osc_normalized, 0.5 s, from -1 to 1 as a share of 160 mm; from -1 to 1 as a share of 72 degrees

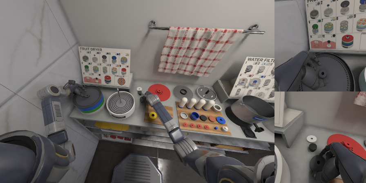R 598 -3 817, 12 40 -91, 96 -28 1, 34, tips 15 13 124, 16 80 125, 6 43 67, -10 40 59, -21 40 54. L 514 435 953, 19 -38 -91, -89 -45 0, 27, tips 15 -17 125, 15 -76 125, 6 -43 74, -10 -40 66, -21 -39 60. Base. Head 5 50. Camera 110 8 1500, 64 6 -77, 9 -100 0

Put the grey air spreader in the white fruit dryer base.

[-0.076, -0.041, 0.564, 0.000, 0.000, 0.000, 0.61, 0.000, 0.000, 0.000, 0.000, 0.000, 0.000, 0.000, 0.007, -0.009, -0.002, 0.011, -0.007, -0.002, 0.007, -0.009, 0.000, 0.000, 0.000, 0.000, 0.000, 0.000, 0.43, 0.000, 0.000, 0.000, 0.000, 0.000, 0.000, 0.000, 0.000, 0.000, 0.000, 0.000, 0.000, 0.000, 0.000, 0.000, 0.000, 0.000, 0.000, 0.000, 0.000]
